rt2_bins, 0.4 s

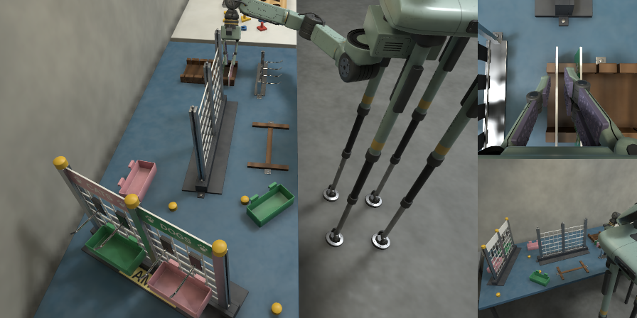R 728 -230 103, -1 46 -89, 100 1 0, 20. Base. Camera 531 1083 931, 8 -66 -75, -99 -12 0

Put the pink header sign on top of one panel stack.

0 128 128 103 128 126 128 212 128 128 128
